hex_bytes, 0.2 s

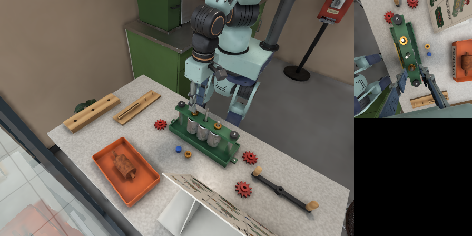R 83 472 500, 0 100 -1, -64 -1 -77, 40. Base. Camera 671, 2 75 67, 100 -2 0

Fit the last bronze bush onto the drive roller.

8D0980785800800800B5B800800800
